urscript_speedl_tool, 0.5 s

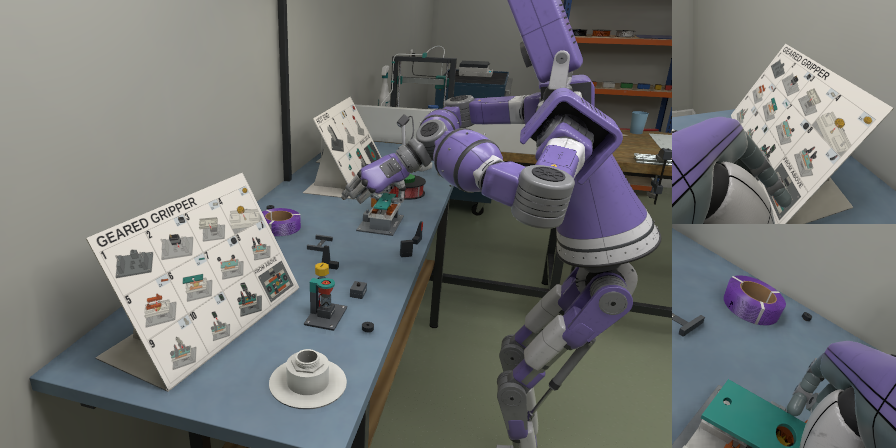R 149 588 1542, -9 99 -9, -95 -6 31, 21, tips 17 22 106, 17 71 108, 6 44 65, -10 42 58. L 36 431 1190, -56 71 43, 61 0 79, 10, tips 15 -29 124, 16 -65 126, 6 -43 74, -10 -40 66. Base. Camera 657, 0 39 92, 100 0 0

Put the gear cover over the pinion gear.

speedl(in_tool([-0.001, -0.001, 0.013, 0.00, 0.02, 0.00]), a=5) # right
rq_move(240) # right
set_thumb([0.000, 0.000, 0.000]) # right
set_index([0.000, 0.000, 0.000]) # right
set_middle([0.000, 0.000, 0.000]) # right
set_ring([0.000, 0.000, 0.000]) # right
speedl(in_tool([0.000, 0.000, 0.000, 0.00, 0.00, 0.00]), a=5) # left
rq_move(228) # left
set_thumb([0.000, 0.000, 0.000]) # left
set_index([0.000, 0.000, 0.000]) # left
set_middle([0.000, 0.000, 0.000]) # left
set_ring([0.000, 0.000, 0.000]) # left
set_base([0.000, 0.000, 0.000])
